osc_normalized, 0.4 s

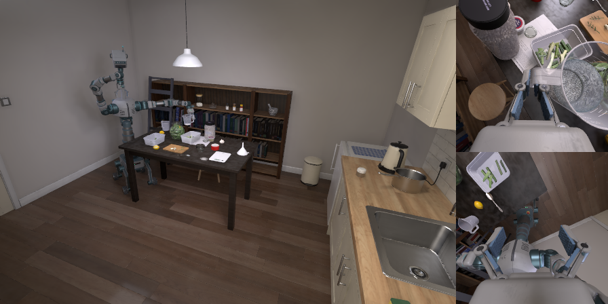R 437 -118 528, 0 0 -100, 0 -100 0, 96. L 573 644 215, 71 -5 -70, -5 -100 2, 6. Base. Camera 3035 -819 1022, -71 58 -40, 63 78 3

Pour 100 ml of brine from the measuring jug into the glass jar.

[0.000, 0.000, 0.000, 0.000, 0.000, 0.000, -1.00, 0.002, -0.089, 0.134, 0.207, -0.019, 0.033, 1.00, 0.000, 0.000, 0.000]
